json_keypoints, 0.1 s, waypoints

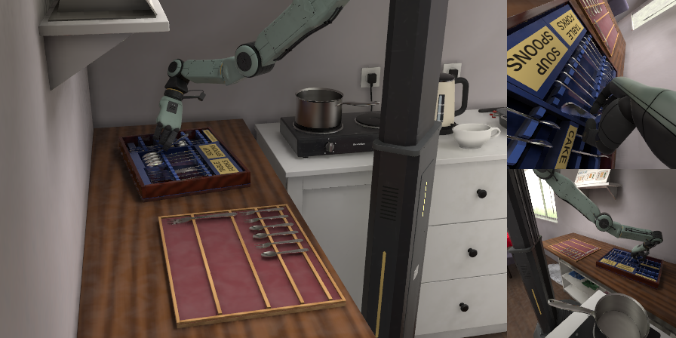R 700 -14 58, 35 12 -93, -55 83 -10, 4, tips 22 40 129, 24 72 130, 8 53 78, -14 51 69. Base. Camera -508 1581 813, 44 -81 -39, -88 -48 0
{"arm": {"points": [657.0, -28.3, 169.1, 706.1, -24.2, 59.0, 692.9, -4.3, 56.5], "thumb": [22.3, 39.6, 128.7], "index": [24.0, 72.1, 130.2], "middle": [8.2, 53.3, 78.2], "ring": [-13.6, 50.9, 69.2]}, "base": [0.0, 0.0, 0.000]}

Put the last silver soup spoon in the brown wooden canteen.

{"arm": {"points": [654.3, -27.7, 164.6, 705.7, -22.4, 55.5, 690.6, -2.5, 52.3], "thumb": [22.6, 39.3, 129.1], "index": [24.0, 72.9, 129.7], "middle": [8.2, 53.7, 77.9], "ring": [-13.7, 51.4, 68.8]}, "base": [0.1, 0.0, 0.001]}
